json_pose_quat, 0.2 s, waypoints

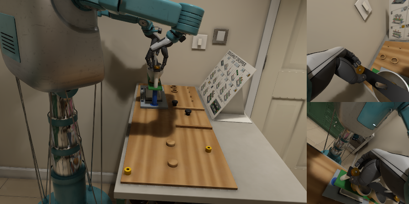R 388 -197 227, 0 0 -100, -61 79 0, 36, tips 15 22 124, 21 73 125, 4 73 125. L 564 -16 226, 0 0 -100, -95 -32 0, 36, tips 16 -21 124, 21 -72 126, 4 -72 125. Base. Camera -442 -932 532, 68 61 -41, 69 -72 7
{"right": {"position": [0.388, -0.197, 0.227], "rotation": [0.001, -0.322, 0.947, -0.002], "gripper": 0.036, "thumb": [0.015, 0.022, 0.124], "index": [0.021, 0.073, 0.125], "middle": [0.004, 0.073, 0.125]}, "left": {"position": [0.564, -0.016, 0.226], "rotation": [0.002, 0.811, -0.585, 0.001], "gripper": 0.036, "thumb": [0.016, -0.021, 0.124], "index": [0.021, -0.072, 0.126], "middle": [0.004, -0.072, 0.125]}, "base": [0.000, 0.000, 0.000]}

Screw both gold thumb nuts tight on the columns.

{"right": {"position": [0.388, -0.199, 0.227], "rotation": [-0.002, -0.526, 0.850, -0.004], "thumb": [0.015, 0.021, 0.124]}, "left": {"position": [0.564, -0.016, 0.227], "rotation": [-0.002, 0.904, -0.427, 0.001], "index": [0.021, -0.073, 0.126]}}
